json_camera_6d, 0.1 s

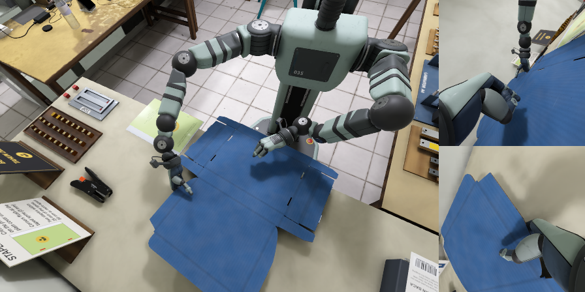R -106 173 767, 73 62 -30, -34 70 63, 18, tips 13 24 105, 18 54 105, 4 55 105, -11 55 102. L 136 36 831, -51 67 54, 72 -1 69, 0, tips 17 -37 67, 15 -40 104, 5 -36 63, -9 -34 56. Base. Camera 1606, -6 -48 -87
{"right": {"position": [-0.106, 0.173, 0.767], "rotation": [-0.595, 0.358, -0.719, -0.339, 0.699, 0.629], "gripper": 0.018, "thumb": [0.013, 0.024, 0.105], "index": [0.018, 0.054, 0.105], "middle": [0.004, 0.055, 0.105], "ring": [-0.011, 0.055, 0.102]}, "left": {"position": [0.136, 0.036, 0.831], "rotation": [-0.464, -0.746, 0.478, 0.723, -0.006, 0.691], "gripper": 0.000, "thumb": [0.017, -0.037, 0.067], "index": [0.015, -0.040, 0.104], "middle": [0.005, -0.036, 0.063], "ring": [-0.009, -0.034, 0.056]}, "base": [0.000, 0.000, 0.000]}

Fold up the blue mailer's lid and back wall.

{"right": {"position": [-0.106, 0.172, 0.767], "rotation": [-0.595, 0.358, -0.719, -0.339, 0.700, 0.629], "gripper": 0.018, "thumb": [0.012, 0.024, 0.105], "index": [0.017, 0.053, 0.105], "middle": [0.004, 0.055, 0.106], "ring": [-0.010, 0.056, 0.102]}, "left": {"position": [0.125, 0.052, 0.827], "rotation": [-0.541, -0.711, 0.448, 0.656, -0.023, 0.755], "gripper": 0.000, "thumb": [0.018, -0.037, 0.068], "index": [0.015, -0.040, 0.105], "middle": [0.005, -0.037, 0.063], "ring": [-0.009, -0.033, 0.056]}, "base": [0.000, 0.000, 0.000]}
